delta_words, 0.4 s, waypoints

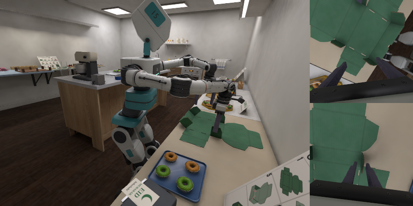R 376 412 727, -3 100 2, -50 0 -87, 34. L 380 346 989, -2 100 2, -99 -2 -15, 114. Base. Camera 1290, 1 34 94, 100 -4 0

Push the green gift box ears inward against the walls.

R left 1 L left 4 down 4 away 2 tipnear 2 cw 28 tipright 3 open 14 B500500500
